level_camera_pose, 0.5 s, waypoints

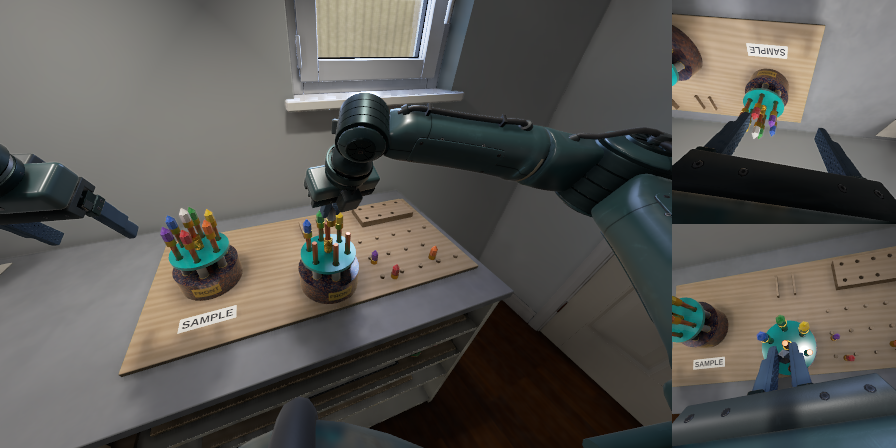R -11 252 392, -21 85 48, 91 -1 41, 15. L -358 211 265, -8 89 44, -99 0 -17, 90. Base. Head -8 36. Camera 496, 0 59 81, 100 0 0
R497563348479585548591499541015 L410553316492589544401500483090 B500500500 E500500

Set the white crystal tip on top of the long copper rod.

R495566353479585548591499541009 E499500
